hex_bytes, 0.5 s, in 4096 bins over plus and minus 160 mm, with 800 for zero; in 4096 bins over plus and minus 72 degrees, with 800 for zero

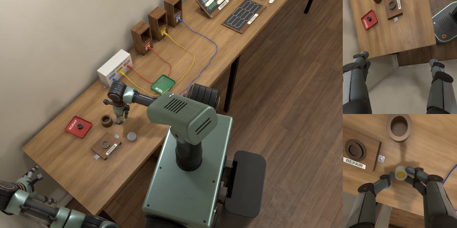R -314 1280 761, -10 100 0, 25 3 97, 20, tips 0 -18 146, 12 20 147, -12 18 147. L -559 1115 368, 9 90 42, 58 30 -76, 126, tips 0 75 145, 12 -74 147, -12 -74 147. Base. Camera 1368, -5 85 52, 100 5 0

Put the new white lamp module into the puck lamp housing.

A0F3128CF80983968EF6C8008008008008008008008008007F88057FD800800800000800800800800800800800800800800800800
